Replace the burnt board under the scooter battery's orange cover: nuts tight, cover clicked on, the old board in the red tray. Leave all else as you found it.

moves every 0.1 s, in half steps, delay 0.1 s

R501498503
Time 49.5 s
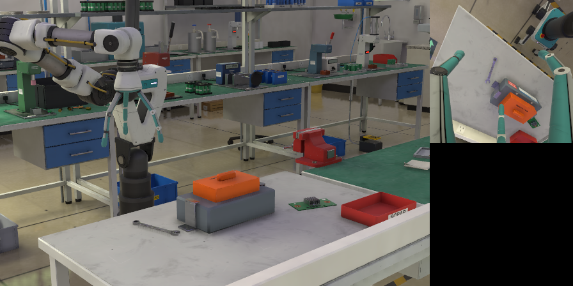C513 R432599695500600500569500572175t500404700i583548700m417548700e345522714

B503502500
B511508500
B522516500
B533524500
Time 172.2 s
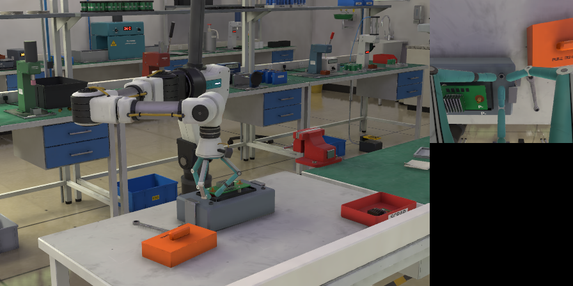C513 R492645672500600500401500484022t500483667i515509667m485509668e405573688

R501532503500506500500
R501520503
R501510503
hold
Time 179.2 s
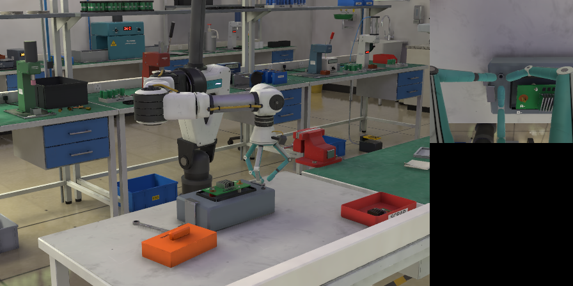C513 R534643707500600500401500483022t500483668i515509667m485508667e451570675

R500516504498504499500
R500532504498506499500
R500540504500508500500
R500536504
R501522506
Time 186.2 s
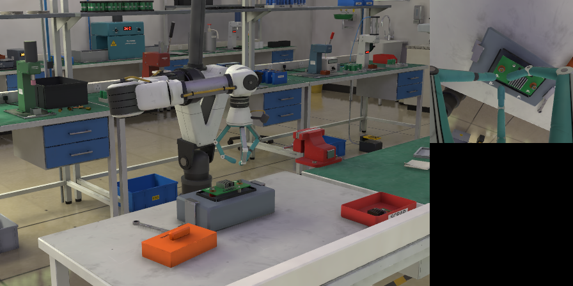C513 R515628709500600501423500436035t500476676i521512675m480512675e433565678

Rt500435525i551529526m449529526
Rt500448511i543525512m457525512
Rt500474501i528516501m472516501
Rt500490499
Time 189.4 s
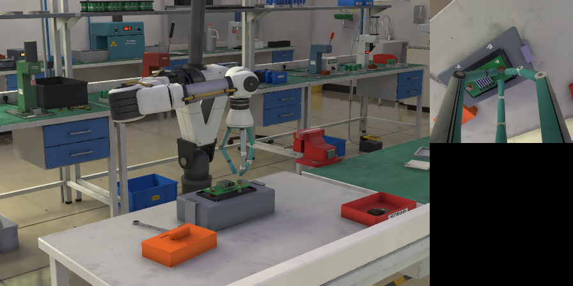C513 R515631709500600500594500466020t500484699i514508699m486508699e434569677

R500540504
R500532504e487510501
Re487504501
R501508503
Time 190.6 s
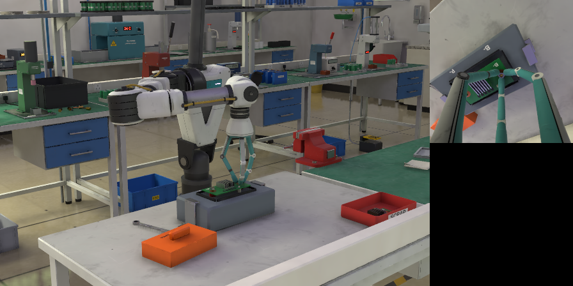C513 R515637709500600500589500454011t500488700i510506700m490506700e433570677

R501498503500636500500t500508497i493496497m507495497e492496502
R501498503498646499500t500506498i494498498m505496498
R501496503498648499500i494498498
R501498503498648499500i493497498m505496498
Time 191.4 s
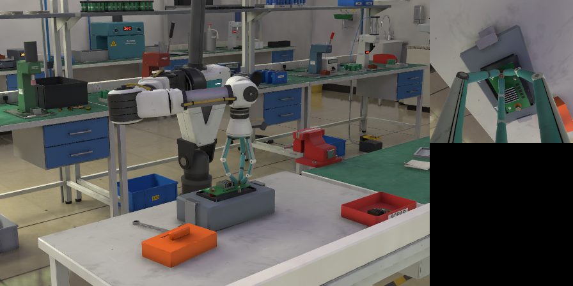C513 R515637709500600500456500410010t500489699i510506700m490506699e433569677

R501496503500650500500
R501498503500650500500e492496502
R498496503500650500500
R500496504500650500500
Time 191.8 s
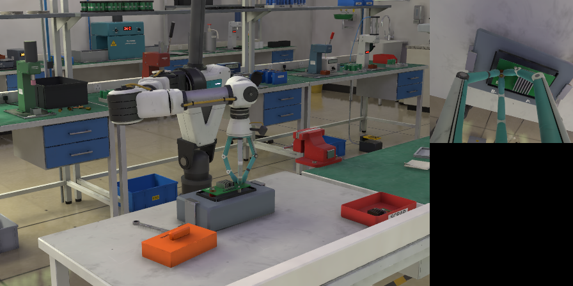C513 R515637709500600500405500470009t500489699i509506699m490506699e433569677

R500496504500650500500
R500498504500650500500e490500501
R500496504500650500500
R501496503500650500500
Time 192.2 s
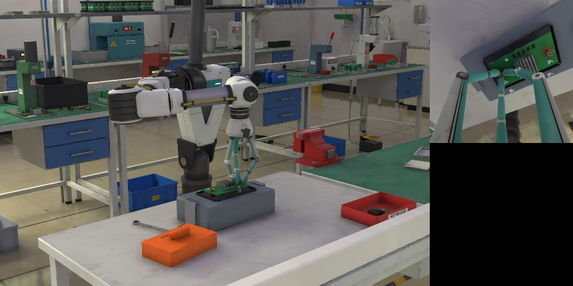C513 R515637709500600500413500549009t500489699i510506699m490506699e433569677

R501496503500650500500e494498501
R501496503500650500500
R500496504500650500500
R500496504500650500500e492492502
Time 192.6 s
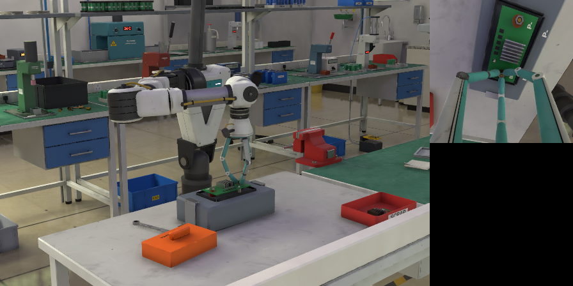C513 R515637709500600500475500597009t500489699i510506699m490506699e433569677

R500496504500650500500
R501496503500650500500
R501496503500650500500
R501496503500626500500
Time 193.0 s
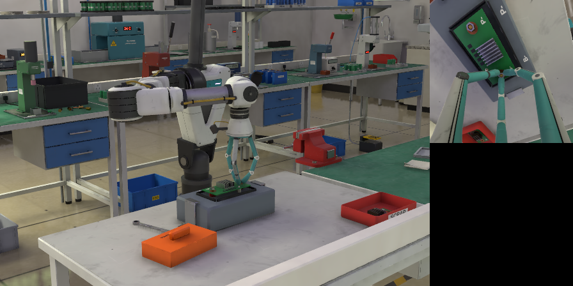C513 R515637709500600500553500585009t500489699i510506699m490506699e433568677

R501496503500582500500
hold
hold
hold
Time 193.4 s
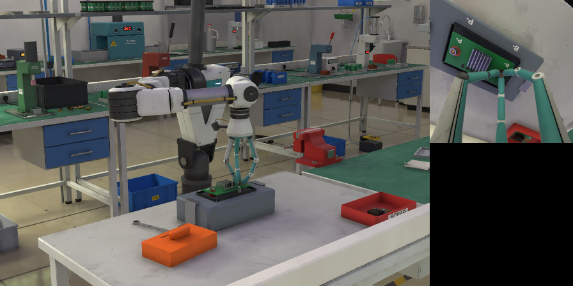C513 R515637709500600500579500561009t500489699i510506699m490506699e433568677

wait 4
R500494504
hold
hold
Rt500503499i496499499m503498499
R501496503500494500500t500501500i501500500m501500500
R501496503500456500500t500499500m499500500
R501496503500412500500t500498500i502501500m499501500e492498502
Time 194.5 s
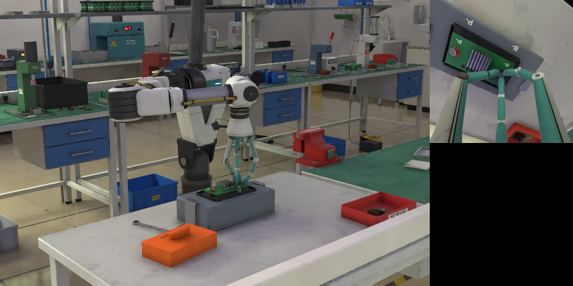C513 R515637709500600500578500562011t500489700i510506699m490506700e433568677

R500498504500376500500t500498500i502501500m498501500
R501498503500358500500t500497500i503502500m498502500
R500498504500352500500t500497500m498501500
R501498503500350500500e490504501
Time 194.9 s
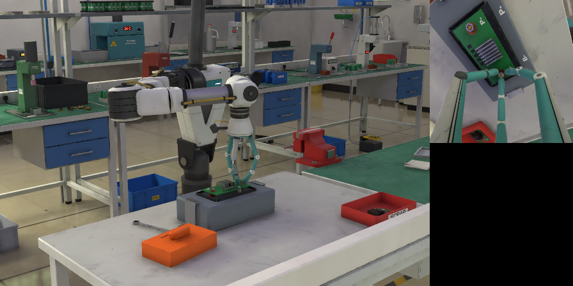C513 R515637709500600500516500599018t500485700i514508699m487508700e433568677

R501498503498350499500t500498500m499500500
R501498503498350499500t500499500m499501500
R501498503498350499500i501500500
R501498503500350500500e496500502
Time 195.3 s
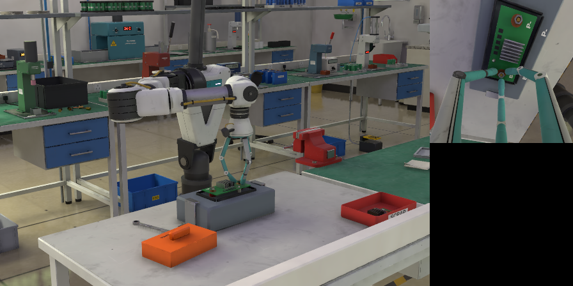C513 R515637709500600500440500580020t500483700i514508699m486508700e433569677

R501498503499350502500
R500498504499350502500
R501498503498350499500
R501498503500350500500
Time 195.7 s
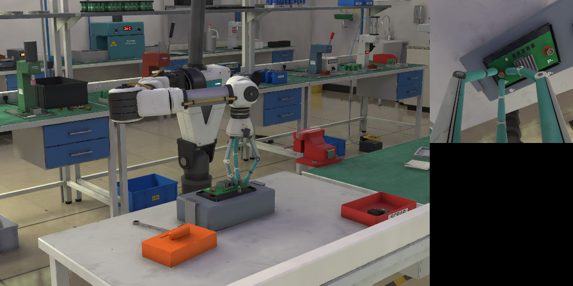C513 R515637709500600500402500521021t500483700i515508699m486509700e433569677

R499498502500350500500e487502501
R498498503500350500500
R501496503500350500500
R500498504500350500500
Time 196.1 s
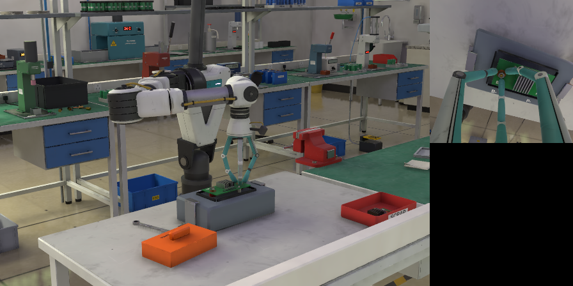C513 R515637709500600500417500444021t500483700i515508699m486509700e433569677

R501498503500350500500
R501498503500350500500e490504501
R501498503498350499500
R500498504498350499500
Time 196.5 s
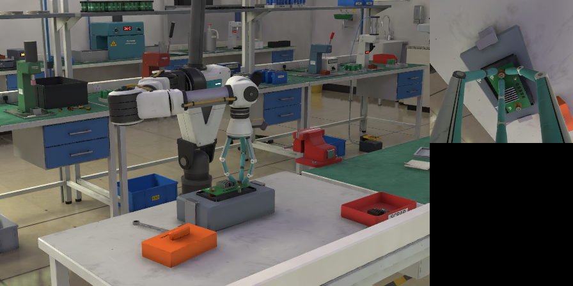C513 R515637709500600500494500400021t500483700i515508699m486509700e433570677

R501498503500350500500e492498502
R501498503500350500500
R501498503500352500500
R501498503500358500500t500503500i498499500m503498500
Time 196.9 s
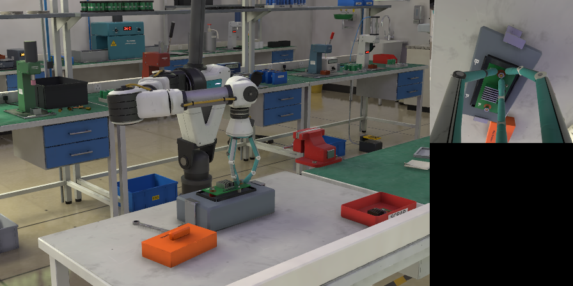C513 R515637709500600500568500427021t500483700i515508699m486509700e433570677

R499498502499396502500t500506500i496498500m504497500
Ri496498500m504497500
Rt500506500i496498500m505497500
R501498503498500499500t500501500i496498500m505497500
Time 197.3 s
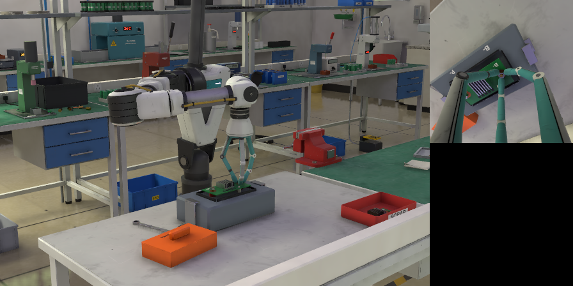C513 R515637709500600500593500463012t500489700i511506700m489506700e433571677

R501498503498542499500i496497500m501500500
R501498503500588500500t500506498i495497498m506497498e490498501
R500498504500624500500t500509497i493497497m508495496
R501498503501642498500t500507497i495499497m505495497
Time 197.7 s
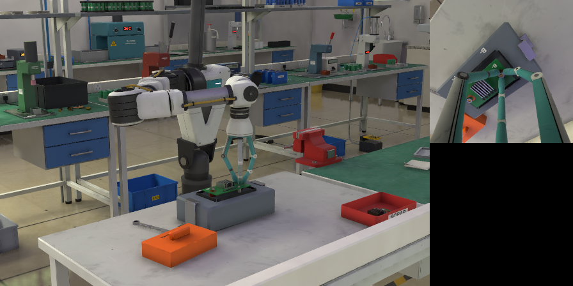C513 R515637709500600500575500434010t500489700i510505700m491506700e433570677

R501498503501648498500t500506498e491496503
R501498503501650498500i494497497m506495497
R501496503500650500500t500506498i493497498
R501496503500650500500t500507498m507494497
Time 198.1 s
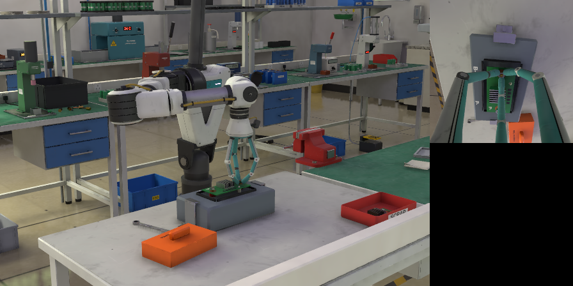C513 R515637709500600500515500401010t500489700i510506699m490506699e433570677

R501496503500650500500e496498502
R501496503500650500500
R501496503500650500500
R501498503500650500500
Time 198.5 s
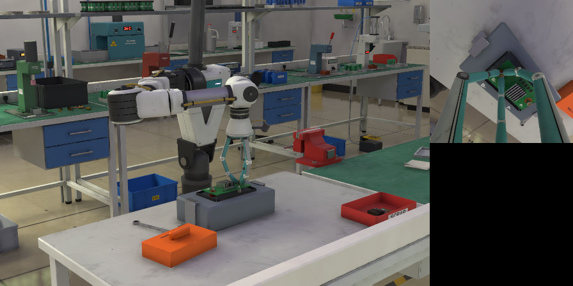C513 R515637709500600500439500421009t500489700i510506699m490506699e433570677

R501498503500650500500e492494502
R500496504500650500500
R500496504500650500500
R500498504500650500500
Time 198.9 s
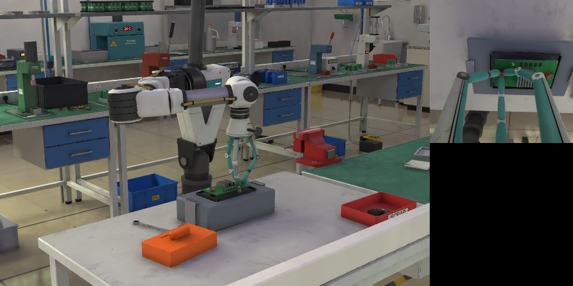C513 R515637709500600500400500500009t500490700i510506699m490506699e433569677

R500498504500650500500
R500496504500650500500e490496501
R500496504500650500500
R501496503500650500500
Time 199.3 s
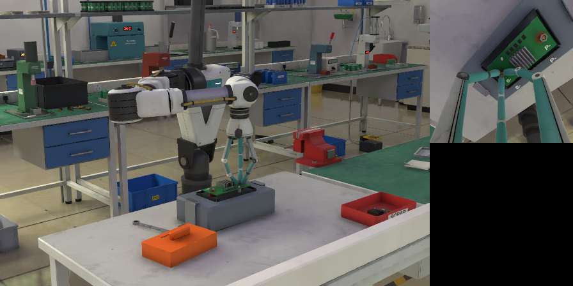C513 R515637709500600500424500565009t500490700i510506699m491505699e433569677

R501496503500650500500
R500496504500650500500e490496501
R500496504500650500500
R500496504500650500500
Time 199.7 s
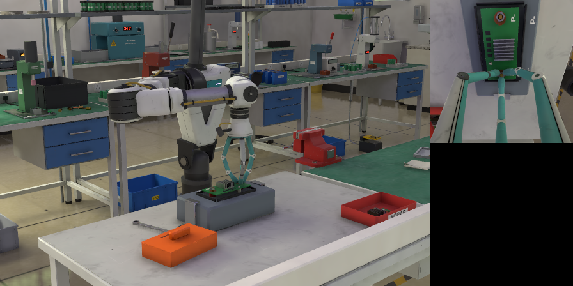C513 R515637709500600499505500600009t500489700i510506699m490505699e433568677

R500496504500650500500
R501496503501642498500e493500503
R501496503501604498500
R500496504501562498500
